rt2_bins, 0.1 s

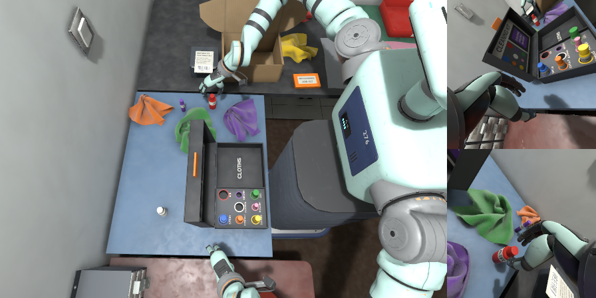R 452 -295 92, 0 0 -100, 99 17 0, 38, tips 13 14 104, 18 65 105, 3 64 105. L 422 288 131, 1 0 -100, -57 82 -1, 40, tips 13 -13 105, 18 -66 106, 3 -66 105. Base. Camera 429 262 870, -2 -39 -92, -100 1 2

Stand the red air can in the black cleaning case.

0 128 128 123 128 128 128 134 128 128 128 128 128 128 128 128 128 128 128 128 128 128 128 126 128 128 128 128 128 128 128 128 128 128 128 128
